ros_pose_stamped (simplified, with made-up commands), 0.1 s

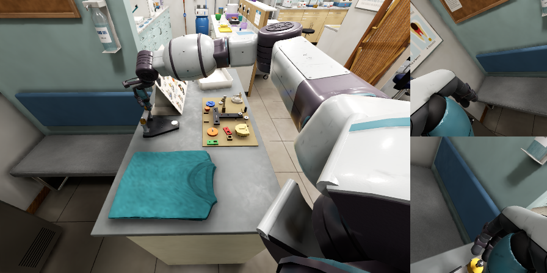R 847 -344 116, -1 -2 -100, 99 -11 0, 33, tips 21 31 153, 34 85 155, 9 85 154. L 720 174 467, 1 0 -100, -100 0 -1, 119, tips 22 14 152, 30 -130 154, 6 -130 154. Base. Head -47 45. Camera 168 -59 570, 48 -51 -71, -73 -68 0
right_pose: {position: {x: 0.8466, y: -0.3438, z: 0.1163}, orientation: {x: 0.746, y: 0.666, z: -0.010, w: 0.006}}
right_gripper: {position: 0.0332}
right_thumb: {thumb_x: 0.0215, thumb_y: 0.0314, thumb_z: 0.1531}
right_index: {index_x: 0.0339, index_y: 0.0852, index_z: 0.1546}
right_middle: {middle_x: 0.0091, middle_y: 0.0849, middle_z: 0.1542}
left_pose: {position: {x: 0.7202, y: 0.1744, z: 0.4671}, orientation: {x: -0.707, y: 0.707, z: -0.003, w: 0.002}}
left_gripper: {position: 0.1190}
left_thumb: {thumb_x: 0.0215, thumb_y: 0.0136, thumb_z: 0.1519}
left_index: {index_x: 0.0299, index_y: -0.1296, index_z: 0.1536}
left_middle: {middle_x: 0.0058, middle_y: -0.1301, middle_z: 0.1545}
base: {forward: 0.0000, left: 0.0000, turn_left: 0.000}
head: {pan: -0.818, tilt: 0.794}

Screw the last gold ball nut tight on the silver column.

right_pose: {position: {x: 0.8467, y: -0.3449, z: 0.1153}, orientation: {x: 0.636, y: 0.772, z: 0.000, w: 0.003}}
right_gripper: {position: 0.0335}
right_thumb: {thumb_x: 0.0214, thumb_y: 0.0316, thumb_z: 0.1529}
right_index: {index_x: 0.0339, index_y: 0.0851, index_z: 0.1546}
right_middle: {middle_x: 0.0091, middle_y: 0.0855, middle_z: 0.1543}
left_pose: {position: {x: 0.7207, y: 0.1746, z: 0.4667}, orientation: {x: -0.707, y: 0.707, z: -0.002, w: 0.002}}
